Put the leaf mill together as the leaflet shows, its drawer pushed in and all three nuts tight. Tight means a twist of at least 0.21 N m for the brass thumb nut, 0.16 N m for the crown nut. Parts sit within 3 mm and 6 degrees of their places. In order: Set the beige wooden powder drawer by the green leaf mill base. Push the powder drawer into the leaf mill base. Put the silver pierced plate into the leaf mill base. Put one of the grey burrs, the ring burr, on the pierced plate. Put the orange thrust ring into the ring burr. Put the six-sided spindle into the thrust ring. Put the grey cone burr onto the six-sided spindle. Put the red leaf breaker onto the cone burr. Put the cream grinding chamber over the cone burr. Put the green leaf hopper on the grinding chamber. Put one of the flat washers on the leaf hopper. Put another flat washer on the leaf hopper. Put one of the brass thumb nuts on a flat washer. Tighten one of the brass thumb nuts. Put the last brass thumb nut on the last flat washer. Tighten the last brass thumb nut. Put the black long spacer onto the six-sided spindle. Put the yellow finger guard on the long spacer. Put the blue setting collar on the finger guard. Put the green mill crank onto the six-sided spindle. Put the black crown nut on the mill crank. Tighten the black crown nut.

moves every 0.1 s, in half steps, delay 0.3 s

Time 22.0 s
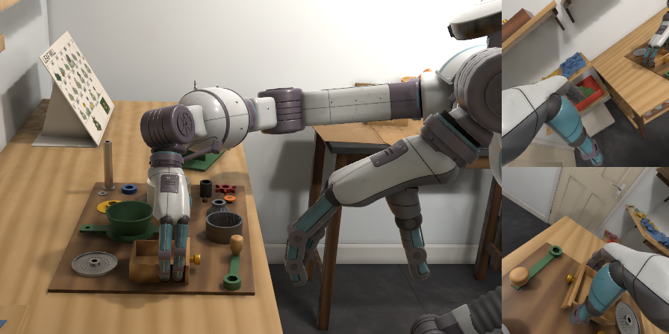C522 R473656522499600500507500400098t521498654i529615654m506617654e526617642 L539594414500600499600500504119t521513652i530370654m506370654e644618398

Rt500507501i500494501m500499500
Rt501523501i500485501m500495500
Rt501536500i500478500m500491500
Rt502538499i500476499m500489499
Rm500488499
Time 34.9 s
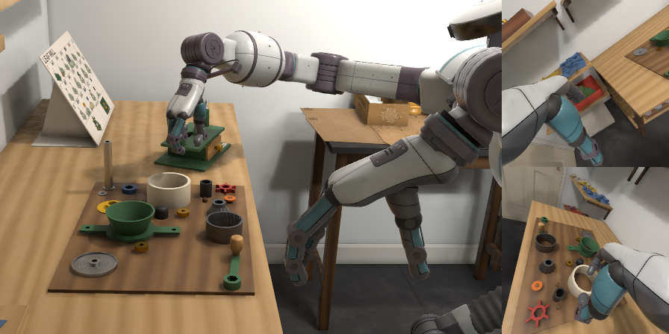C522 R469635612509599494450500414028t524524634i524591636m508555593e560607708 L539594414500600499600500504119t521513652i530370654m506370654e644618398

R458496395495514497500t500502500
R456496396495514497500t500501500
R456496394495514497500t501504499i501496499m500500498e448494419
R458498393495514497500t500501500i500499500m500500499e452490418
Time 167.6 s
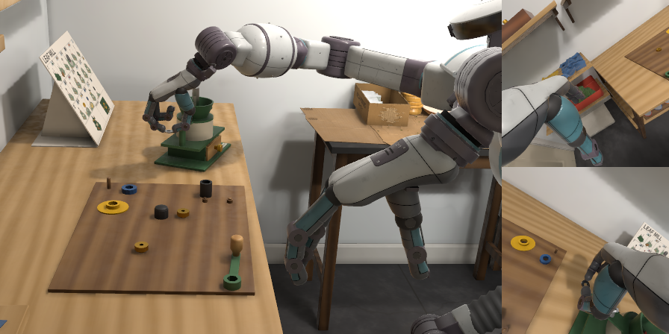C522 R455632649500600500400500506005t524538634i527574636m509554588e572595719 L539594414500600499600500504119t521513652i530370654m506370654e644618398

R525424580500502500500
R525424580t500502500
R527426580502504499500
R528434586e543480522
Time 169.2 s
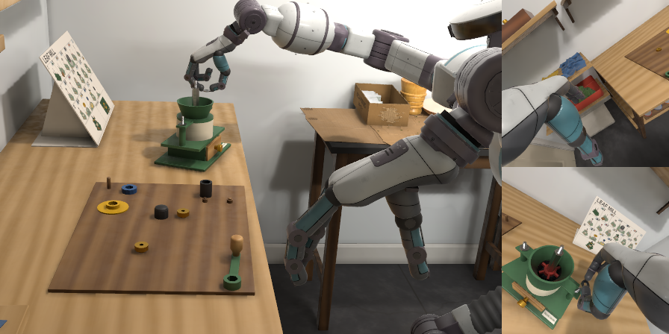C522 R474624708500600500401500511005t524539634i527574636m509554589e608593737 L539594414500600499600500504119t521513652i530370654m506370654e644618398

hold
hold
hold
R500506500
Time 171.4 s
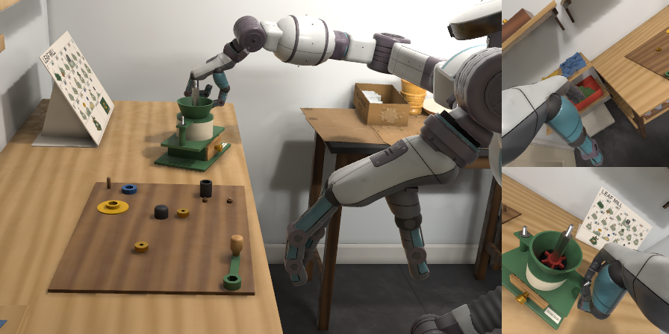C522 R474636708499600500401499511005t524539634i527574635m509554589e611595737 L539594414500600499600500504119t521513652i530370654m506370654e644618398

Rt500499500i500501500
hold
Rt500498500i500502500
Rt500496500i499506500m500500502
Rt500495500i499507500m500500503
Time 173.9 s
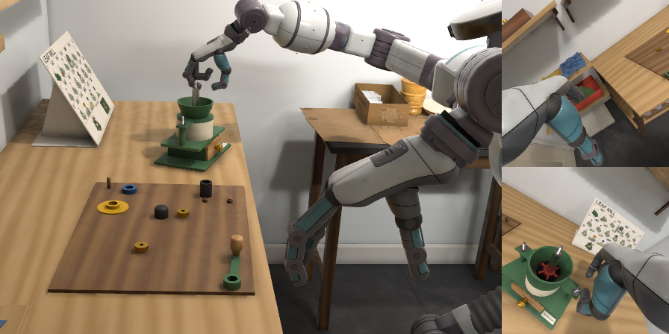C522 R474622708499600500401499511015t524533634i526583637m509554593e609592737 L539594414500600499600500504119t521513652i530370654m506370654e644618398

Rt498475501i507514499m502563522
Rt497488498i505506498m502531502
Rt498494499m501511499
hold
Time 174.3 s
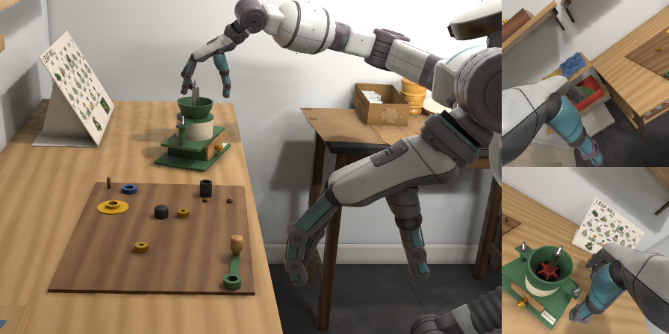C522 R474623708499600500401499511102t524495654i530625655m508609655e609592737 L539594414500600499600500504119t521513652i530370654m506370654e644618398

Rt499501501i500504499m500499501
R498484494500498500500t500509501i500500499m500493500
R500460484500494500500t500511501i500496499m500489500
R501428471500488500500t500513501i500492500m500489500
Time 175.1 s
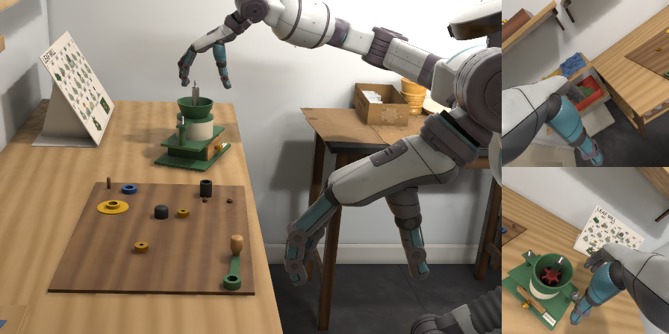C522 R474613705499600500400499506097t522500656i533619655m509617655e607591736 L539594414500600499600500504119t521513652i530370654m506370654e644618398

R497488400499462498500t500508500i500490500m500489500e465492486
R495524394500460500500t500510500i500489500m500489500e465506486
R495542394500460500500t500511500i500489500m500489500e472510489
R495550394498460499500t500511500i500489500m500489500e470512487
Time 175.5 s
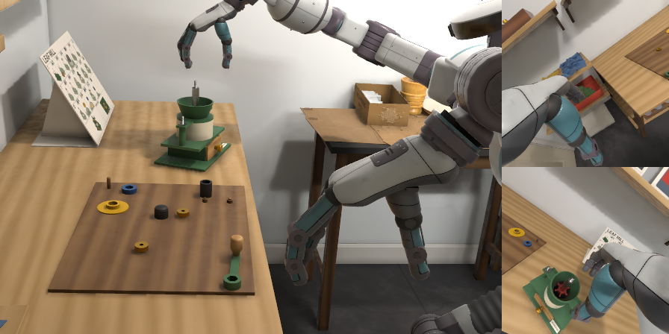C522 R474598689499600500401499486079t522505653i533606655m509604655e600587733 L539594414500600499600500504119t521513652i530370654m506370654e644618398

R495554394498462499500t500510500i500494500m500495500e467514486
R495554394498462499500t500510500i500494500m500496500e462516483
R495552394498460501500t499500500i500498500m500499500
R495552394498460501500t500504499i500494499m500495499
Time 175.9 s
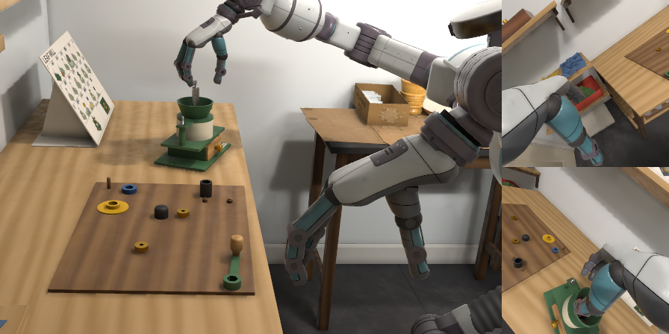C522 R474606668499600500409499459053t522518653i533592655m509590655e593589731 L539594414500600499600500504119t521513652i530370654m506370654e644618398

R495552394498460501500t500501500i500498500m500499500
R497552393499460498500t500505500e446518469
R495552394499460498500t500504500e440516462
R495552394499462498500t501508499i500496499m500497499e439520458
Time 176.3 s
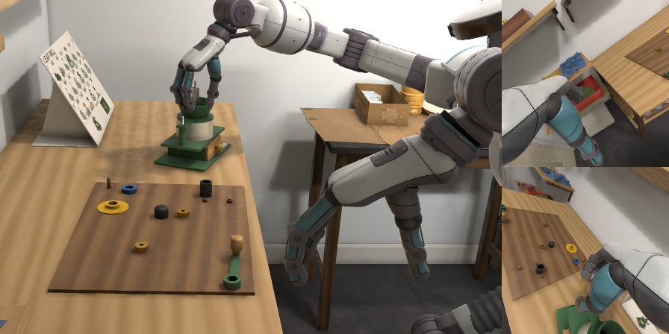C522 R473616646499600500423499436043t521523653i533587654m509586654e584592726 L539594414500600499600500504119t521513652i530370654m506370654e644618398

R495550394498462501500t500502500i501500500m500501500e438524454
R497550393498460501500i500501500e434526447
R497548393498460501500e436526444
R496546391500460500500i500501500e434526437
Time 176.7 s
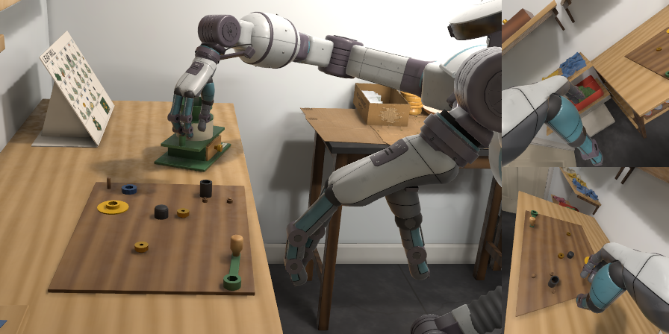C522 R472627625500600500444500417035t522530653i533585654m509585654e572596718 L539594414500600499600500504119t521513652i530370654m506370654e644618398

R497546391500460500500e432526431
R496548391500460500500e435532426
R496556398500462500500e439532423
R497556418500470500500e455530437
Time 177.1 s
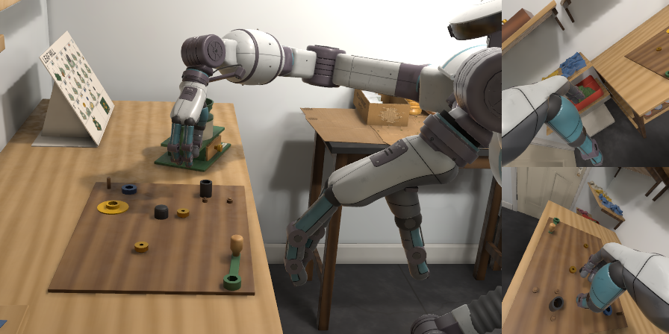C522 R472636603500600500469500405038t522529653i534587655m509588654e558601707 L539594414500600499600500504119t521513652i530370654m506370654e644618398

R499556449500482500500e473526460
R500540477498492501500
R500518494
hold
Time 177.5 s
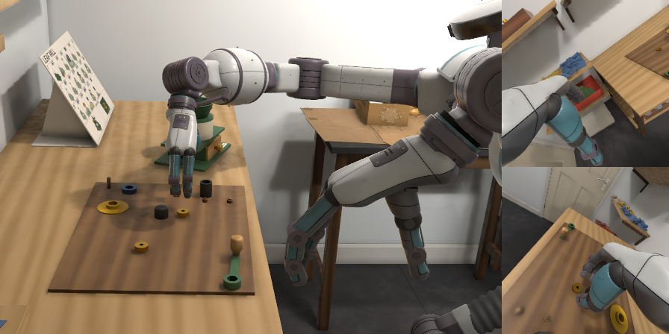C522 R471648584500600500493500400038t521529653i534587655m509588654e546607692 L538594414500600499600500504119t521513652i530370654m506370654e644618398

R500498500500500500500
hold
hold
R501522502
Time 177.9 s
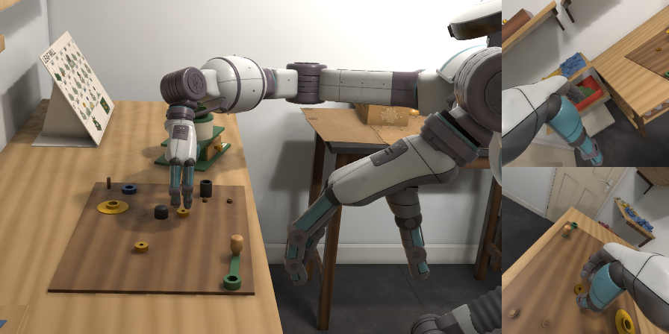C522 R471651583500600499495499400038t521529653i534587655m509588654e545610690 L539594414500600499600500504119t521513652i530370654m506370654e644618398

R501540502502500499500
R501548502
R500534500
R500520500
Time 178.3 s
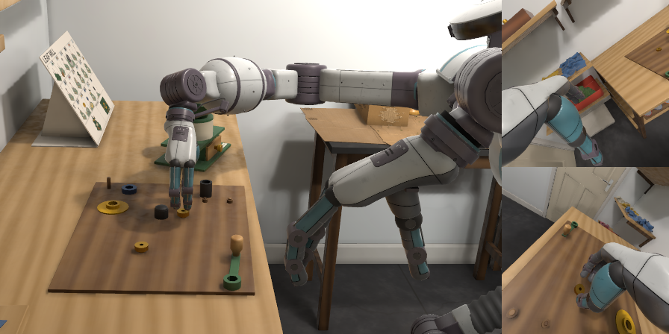C522 R471654582500600500495500400038t521529653i534587655m509588654e545610690 L539594414500600499600500504119t521513652i530370654m506370654e644618398

R500506500
hold
Rt500502500i500498500m500498500
Rt500505500i500495500m500495500
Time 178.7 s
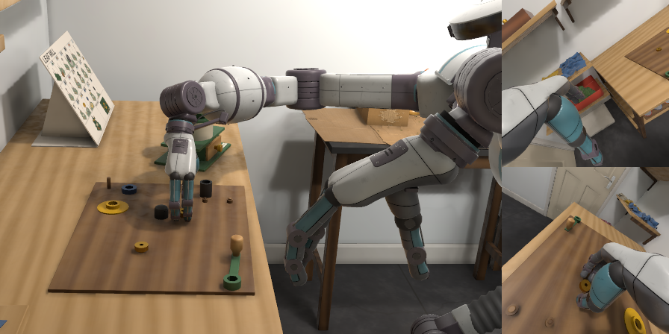C522 R471659582500600500495500400038t521529653i534587655m509588654e545614690 L539594414500600499600500504119t521513652i530370654m506370654e644618398

hold
Rt500505500i500494500m500495500
Rt500504500i500495500m500495500
Rt500504500i500495500m500495500
Rt500504500i500494500m500495500
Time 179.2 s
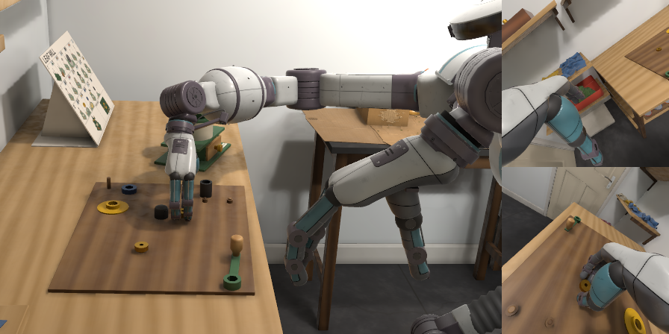C522 R471659582500600500495500400031t521532653i534583655m509583654e545614690 L539594414500600499600500504119t521513652i530370654m506370654e644618398

Rt500505500i500494500m500495500
Rt499500500i500494500m500500499
Rt500503499i499498499m500498499
Rt500508498i499497498m500496498
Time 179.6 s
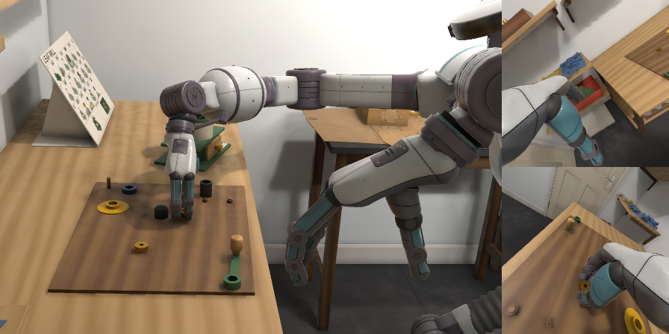C522 R471659582500600500495500400022t522535654i534578655m509578655e545614689 L539594414500600499600500504119t521513652i530370654m506370654e644618398

Rt501513497i499496498m500494498
Rt501514496i499495498
Rt501513497
R500502500i499495499m500494498
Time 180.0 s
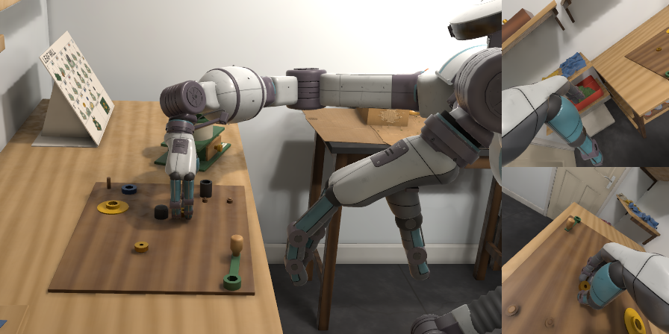C522 R471659583500600500495500400020t521536653i534576654m509577654e546614690 L539594414500600499600500504119t521513652i530370654m506370654e644618398

hold
hold
hold
R500496500
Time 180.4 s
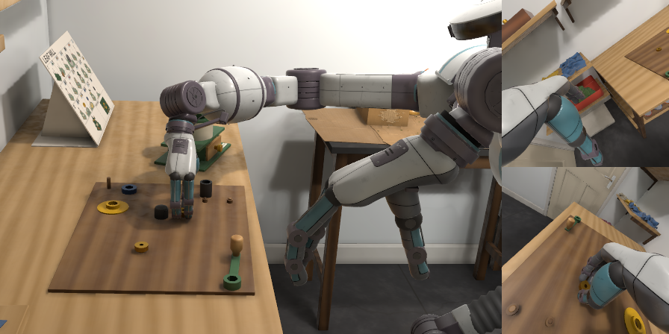C522 R471659583500600501495501400019t522537653i534575655m509577654e546613690 L539594414500600499600500504119t521513652i530370654m506370654e644618398

R500490500
R500474500t501510497m499495498e499482502
R501462502t501508498i499496499
R505450511501504502500
R515450527500510500500t500508498
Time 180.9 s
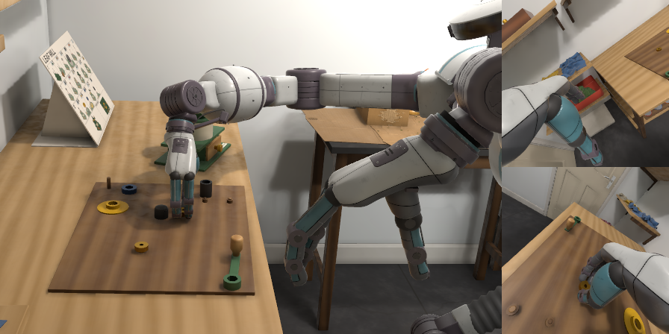C522 R471659583500600500495500400019t522537653i534576655m509577654e545613690 L539594414500600499600500504119t521513652i530370654m506370654e644618398

R530452558500518500500m500496499
R544462588500526500500e571476589
R551470607498532501500t500509498m500495499e588474599
R549470609498534501500t500510497i499495498e595476595
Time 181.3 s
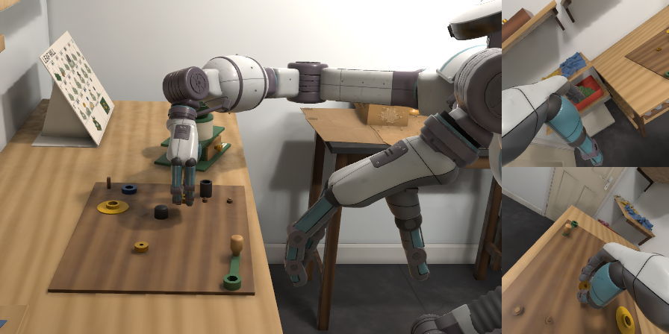C522 R472650585500600501492501400019t522537653i534576655m508577654e547609692 L539594414500600499600500504119t521513652i530370654m506370654e644618398

R543468609499534498500t500512497i499494498m500494497e594476585
R535468609499534498500
R523464612499534498500t500511497
R515462614500534500500m500494498
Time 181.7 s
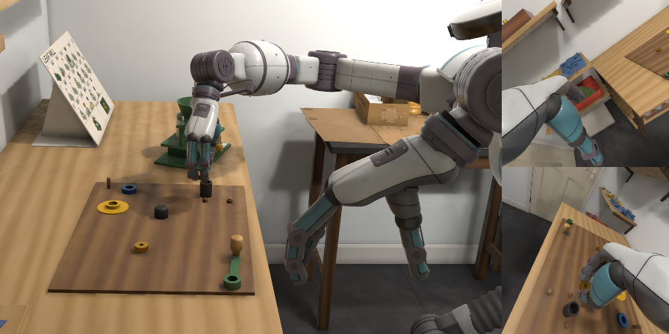C522 R481643604499600500472500404019t522537653i534576655m508577655e563604711 L539594414500600499600500504119t521513652i530370654m506370654e644618398

R509462613500534500500e578476546
R507462614502532499500t499509498i500495499m500495499e575474541
R505460612501532498500t499508498i500496499m500496498
R505460614499534498500
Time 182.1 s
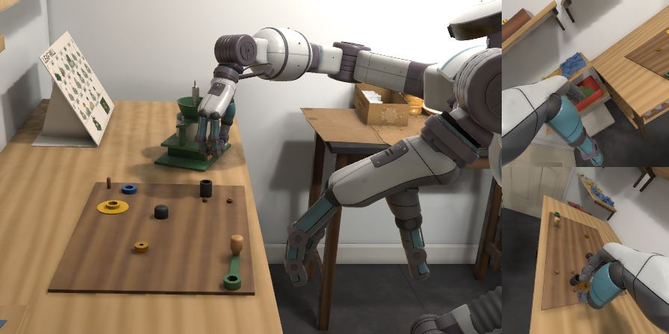C522 R487636627499600500450499414019t522537653i534576655m508577654e581600725 L539594414500600499600500504119t521513652i530370654m506370654e644618398

R505460612500534500500m500495498
R507460614502534499500
R507460614502534499500t500509498
R505460614500534500500m500494498
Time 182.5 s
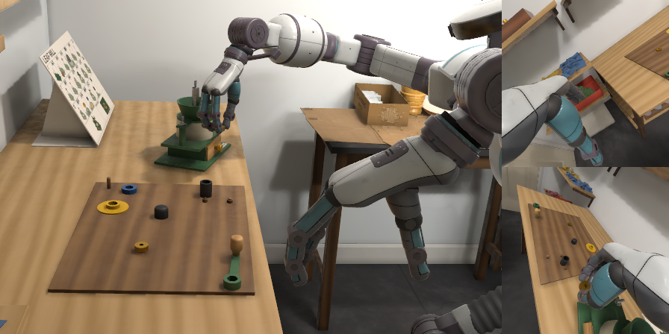C522 R488627653500600499429499430019t521537653i534575655m509578654e600595734 L539594414500600499600500504119t521513652i530370654m506370654e644618398

R503462613500534500500t501511498i499495499m500493498
R497466615502534499500t501510498i499496499m500494498
R482474612502534499500
R464486609502532499500t500512497i499495498m500493497e502492501
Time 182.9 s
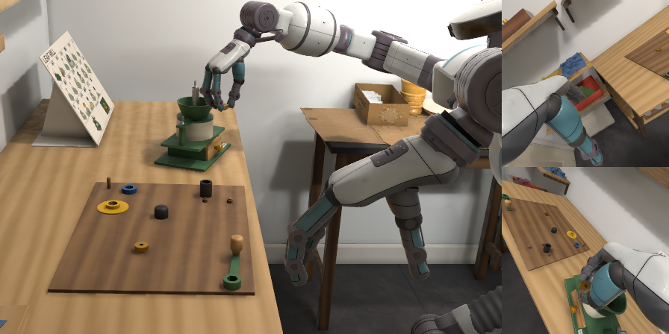C522 R489619676500600499414499449019t521537653i534575655m509578655e611593737 L539594414500600499600500504119t521513652i530370654m506370654e644618398

R442506596502528499500e478494495
R430522580502524501500
R447534549502516501500
R473534522
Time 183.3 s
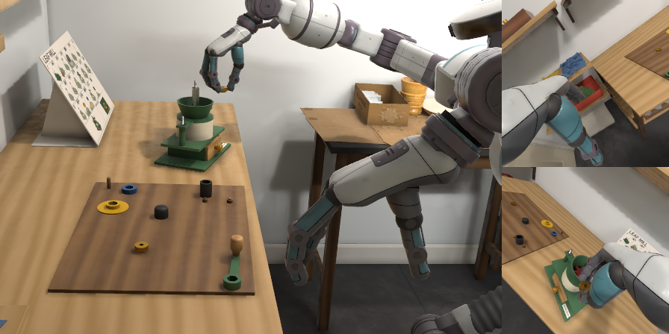C522 R486615696500600499405500467019t522537653i534575655m509577655e613592738 L539594414500600499600500504119t521513652i530370654m506370654e644618398

R493530504
R498520501
R499510498
hold
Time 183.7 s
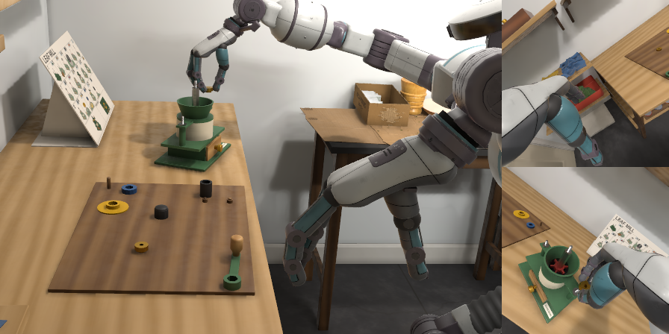C522 R475620707500600499402500479018t521537653i534575654m509577655e608593737 L538594414500600499600500504119t521513652i530370654m506370654e644618398

R499502498
hold
hold
R499504496504500501500
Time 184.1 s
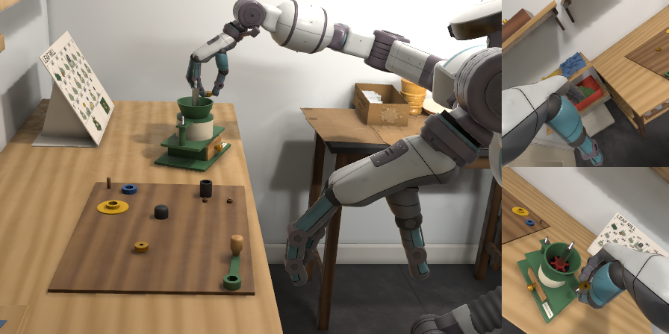C522 R475623707500600500402500479018t521537653i534575654m509577655e609593737 L539594414500600499600500504119t521513652i530370654m506370654e644618398

R497508495507500502500
R497508495
R498506501502500501500
hold
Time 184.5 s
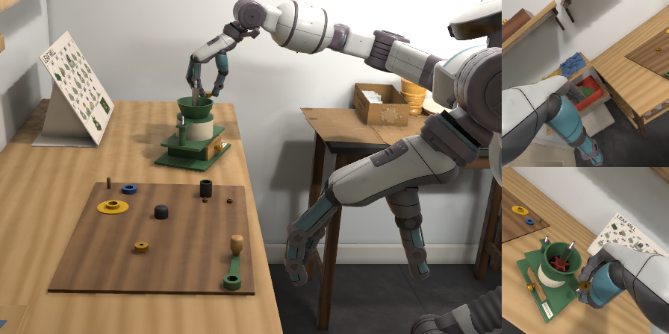C522 R475623707499600502402500479018t521537653i534575654m509577655e609594737 L539594414500600499600500504119t521513652i530370654m506370654e644618398

hold
hold
R499502498
R501504498
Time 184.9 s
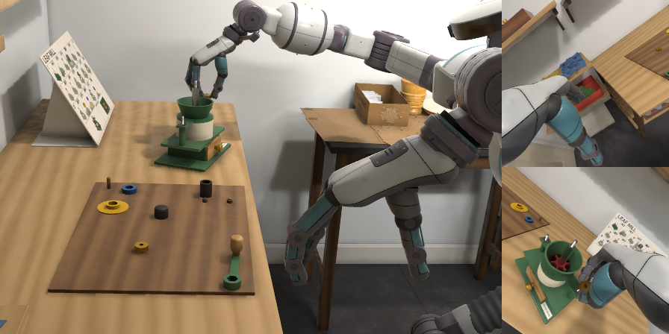C522 R475624707498600503402499479018t521537653i534575654m509577655e609594737 L539594414500600499600500504119t521513652i530370654m506370654e644618398

R502508499
R500506500
R500504500
Rt501512497i499496499
hold
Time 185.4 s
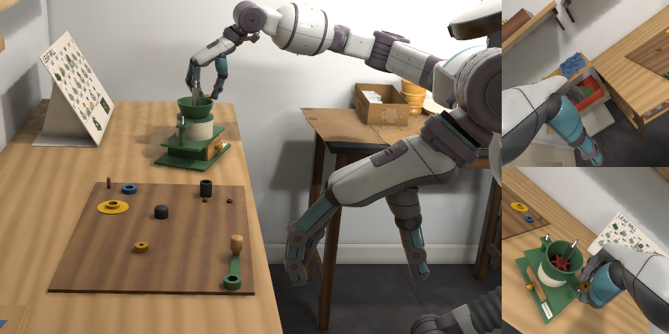C522 R475625707498600503402499479018t521537653i534575654m509577655e609594737 L539594414500600499600500504119t521513652i530370654m506370654e644618398

hold
R500510500t502518494i498492497m499491496
R500520500498502499500t502523492i498490496m499488495
R500520500498508499500
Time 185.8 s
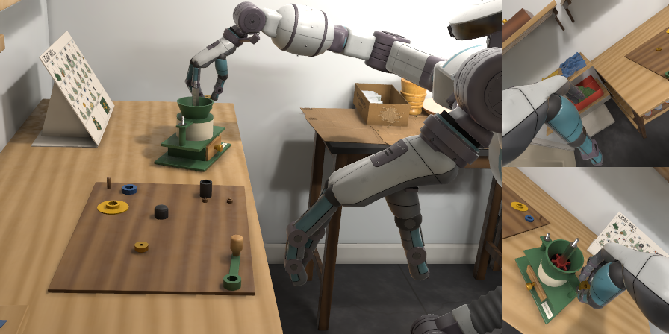C522 R475626707498600503402499479019t522537653i534575655m509577655e609594737 L539594414500600499600500504119t521513652i530370654m506370654e644618398

R500512500499516498500t501520494i498491497
R499504498500526500500t500516495i498493498m500490496
R499500498500532500500t500516496
R500500500500536500500t501518495i499492498m500489496
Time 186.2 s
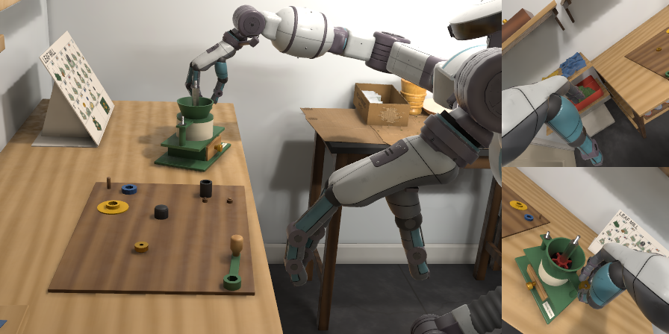C522 R475629707499600502402499481017t522539653i534575654m509577654e610595737 L539594414500600499600500504119t521513652i530370654m506370654e644618398

R500502500502536499500t502521493i499490497m499488495
R500502500502536499500t502524493i498490497m499487495
R500502500500534500500
R500502500500528500500t502523493
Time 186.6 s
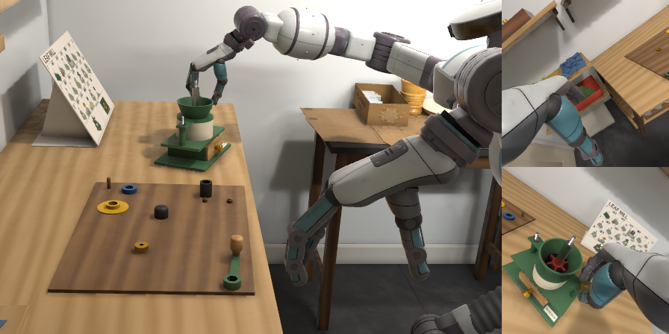C522 R474629707499600502400499501018t522538653i534574654m509577654e610595737 L539594414500600499600500504119t521513652i530370654m506370654e644618398

R500502500502520499500t501517495i499493498m500490496
R500502500502512499500t500506498i500497499m500496498
Rt500499500i500500499m500500499
Ri500501500m500501500
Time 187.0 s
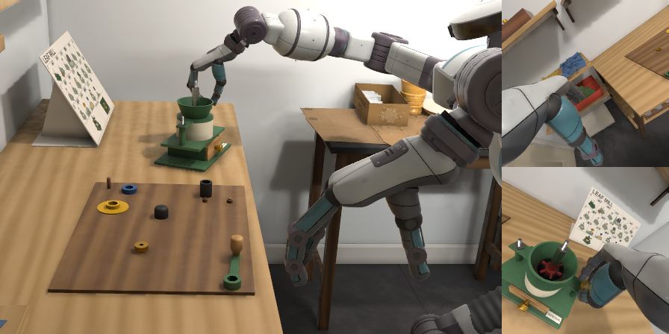C522 R474629707500600502403499524017t522539653i534574654m509577655e608595737 L539594414500600499600500504119t521513652i530370654m506370654e644618398

Rt500499500
Ri500501500m500501500
Rt500497500i499503500m500502500
Rt500493500i500509500m500506500
Rt500490500i500514500m500510500
Rt500494500i499510500m500507500
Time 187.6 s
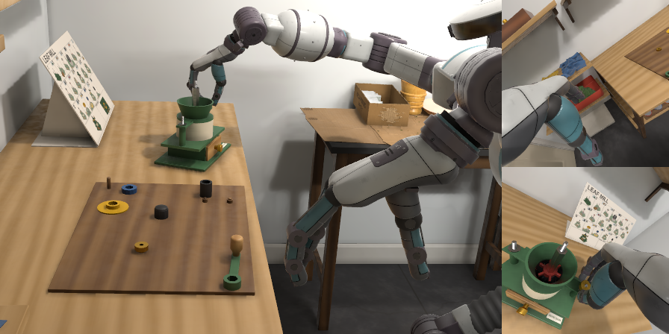C522 R474629707500600503404499529021t522536653i535576654m509580655e607595736 L539594414500600499600500504119t521513652i530370654m506370654e644618398

Ri499504500
hold
R498500501499500498500
R495504503495500487500e478492493
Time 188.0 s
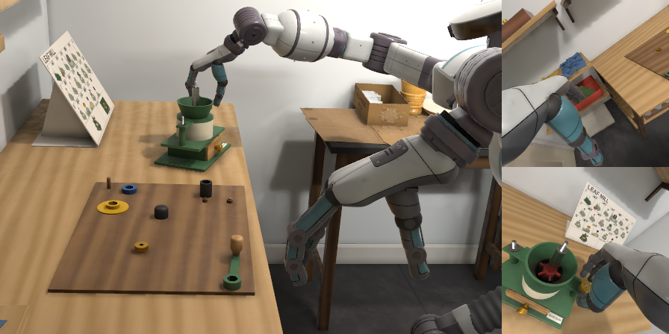C522 R474629707500600503404499529041t521528653i534589654m509588655e607595736 L539594414500600499600500504119t521513652i530370654m506370654e644618398

R491508504489500474500
R489510505487500466500
R488512503487500464500
R489510505487500464500
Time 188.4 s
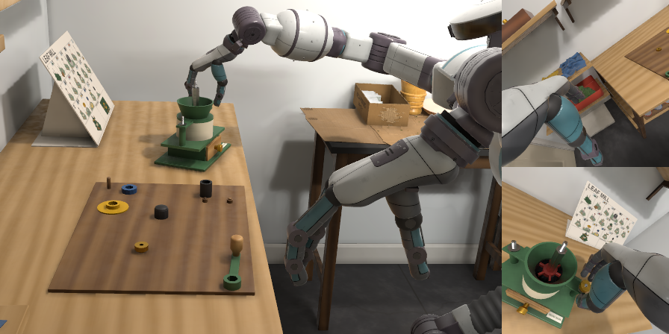C522 R474630707506600501404505529041t521527653i533588654m509589655e603594735 L539594414500600499600500504119t521513652i530370654m506370654e644618398

R488510503489500468500
R478506495494500479500
R469502485
R467498484
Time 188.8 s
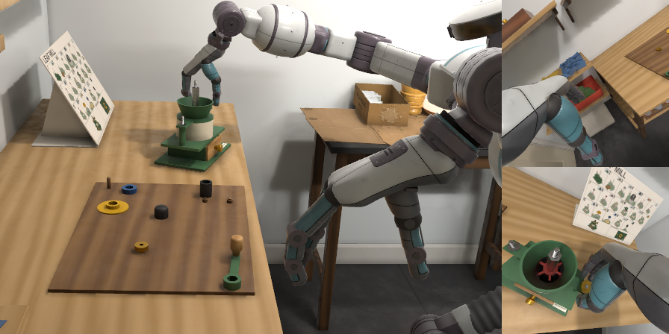C522 R473632708527596492408528528041t521528653i533588654m509589655e593594731 L539594414500600499600500504119t521513652i530370654m506370654e644618398

R467498492501500502500
R470500506t500506499
R475502517
R485502529t497508499
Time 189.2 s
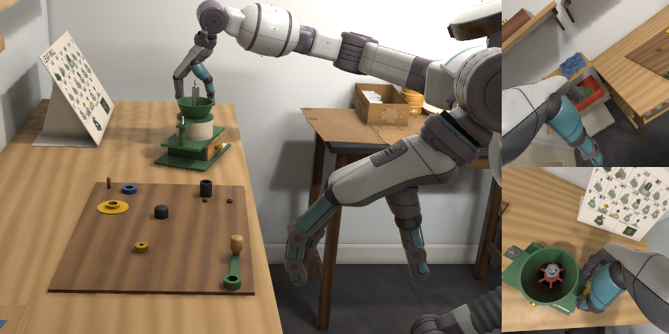C522 R469632705536593489411538527045t522523654i533588654m509589655e583594726 L539594414500600499600500504119t521513652i530370654m506370654e644618398

R493502537
R506502540t491506499e512494507
R519502541t487504499e524494514
R529504534t485500499
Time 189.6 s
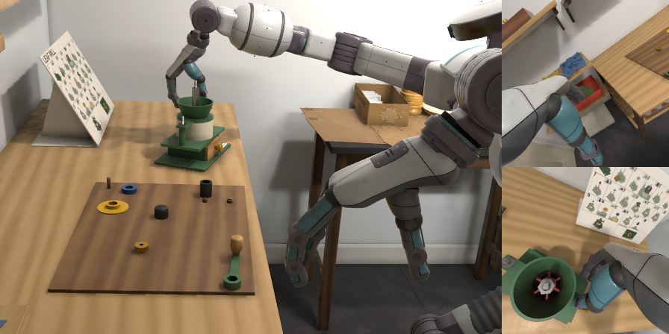C522 R464632707536593489411538527042t528526653i533588654m509589655e579594723 L539594414500600499600500504119t521513652i530370654m506370654e644618398

R537508522t483492501
R535504501t489485502
R529500484t495485502
R516498473t504494501
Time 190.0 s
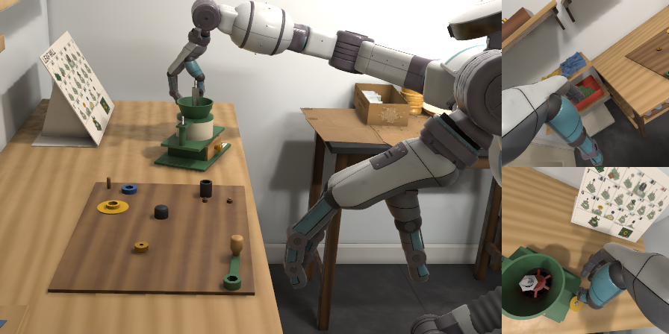C522 R465632713536593489412538528025t524543650i533588654m509589655e581593725 L538594414500600499600500504119t521513652i530370654m506370654e644618398

R502502468t507499501
R492502469
R483502473t506503500
R474500480t506505500
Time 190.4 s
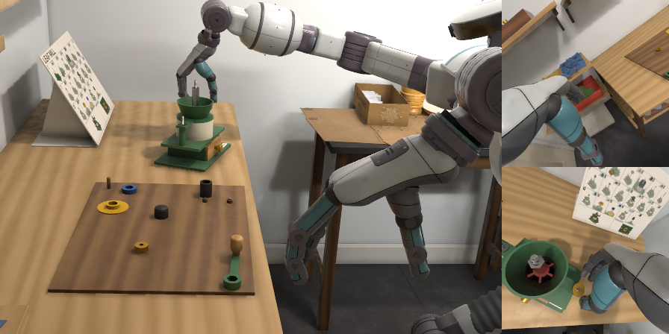C522 R471632711535593489411537527042t514526653i533588654m509589655e586594728 L539594414500600499600500504119t521513652i530370654m506370654e644618398

R468500490t506507499
R470500504t503509499
R475502517t501509499
R485502531t499506499
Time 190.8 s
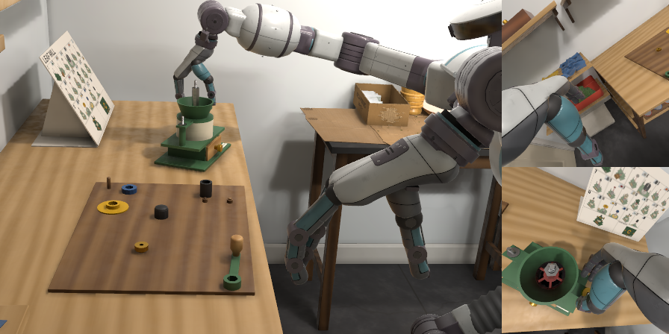C522 R469632706535593489411537527046t521522654i533588654m509589655e583594726 L539594414500600499600500504119t521513652i530370654m506370654e644618398

R494500534t496504499e500492500
R507500535t492503499
R518502537t489500500
R528506530t487495501
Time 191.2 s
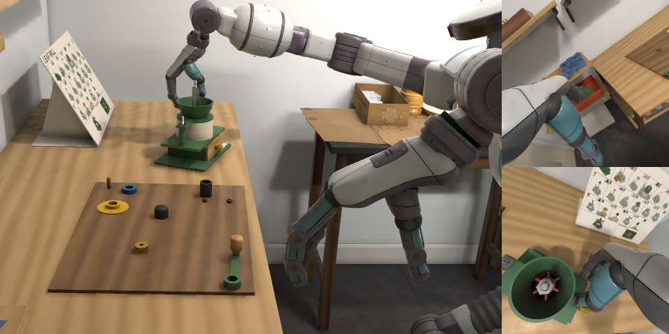C522 R464632707536593489411537527039t529529653i533588654m509589655e579594723 L539594414500600499600500504119t521513652i530370654m506370654e644618398

R535506516t487489502
R537504499t489483503
R531502484t494482503
R516500473t499488501
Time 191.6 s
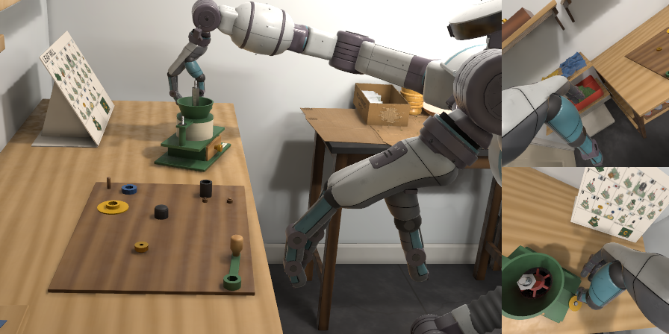C522 R465632713536593489411537527026t526543650i533588654m509589655e581593725 L538594414500600499600500504119t521513652i530370654m506370654e644618398

R502502468t503497500
R490502470t506503500
R483502473t506505500
R477500481t506506500
